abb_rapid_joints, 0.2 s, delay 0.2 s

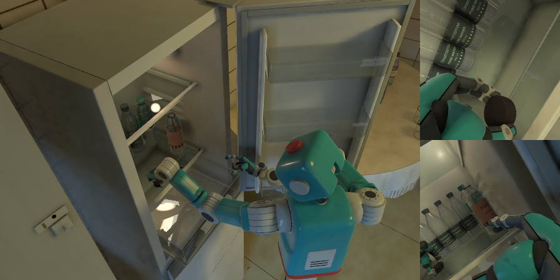R joints 81 2 -104 95 -37 -39 -155, 309 216 1234, -13 99 4, 99 13 8, 63, tips 10 -8 81, 16 69 82, 4 70 83, -7 26 44, -14 25 40. L joints 44 34 41 82 -4 -93 -15, 312 489 1180, -1 10 -99, -74 -67 -6, 26, tips 10 -11 82, 16 -46 83, 4 -46 82, -6 -28 37, -14 -27 34. Torso joints 554. Camera -506 291 2143, 73 -1 -69, -8 -99 -7
T_ROB_R: MoveAbsJ [81.3,1.9,-104.3,94.9,-36.9,-39.4,-154.6], vmax, fine, tool0;
T_ROB_R: g_MoveTo 63.4;
T_ROB_R: Set_thumb [10.0,-7.8,81.3];
T_ROB_R: Set_index [15.6,69.3,82.2];
T_ROB_R: Set_middle [3.8,69.9,82.7];
T_ROB_R: Set_ring [-6.8,26.4,43.7];
T_ROB_R: Set_little [-14.0,24.9,40.2];
T_ROB_L: MoveAbsJ [44.2,34.5,41.5,81.7,-3.7,-93.1,-15.3], vmax, fine, tool0;
T_ROB_L: g_MoveTo 25.6;
T_ROB_L: Set_thumb [9.7,-10.5,82.1];
T_ROB_L: Set_index [15.7,-45.6,82.9];
T_ROB_L: Set_middle [4.3,-46.4,81.8];
T_ROB_L: Set_ring [-6.4,-28.0,36.7];
T_ROB_L: Set_little [-14.4,-27.3,33.5];
Set_torso [554.2];

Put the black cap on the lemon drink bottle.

T_ROB_R: MoveAbsJ [81.3,1.8,-104.3,94.9,-36.9,-39.4,-154.6], vmax, fine, tool0;
T_ROB_R: Set_thumb [9.8,-7.6,81.3];
T_ROB_R: Set_index [14.9,69.5,82.1];
T_ROB_R: Set_middle [3.6,69.9,82.7];
T_ROB_R: Set_ring [-7.1,26.6,44.4];
T_ROB_R: Set_little [-13.4,25.0,40.4];
T_ROB_L: MoveAbsJ [38.8,30.8,40.7,94.5,5.6,-98.5,-26.6], vmax, fine, tool0;
T_ROB_L: g_MoveTo 10.3;
T_ROB_L: Set_thumb [10.9,-22.5,79.9];
T_ROB_L: Set_index [15.3,-37.9,81.2];
T_ROB_L: Set_middle [4.1,-41.3,80.3];
T_ROB_L: Set_ring [-6.5,-28.1,36.5];
T_ROB_L: Set_little [-14.0,-26.6,34.4];
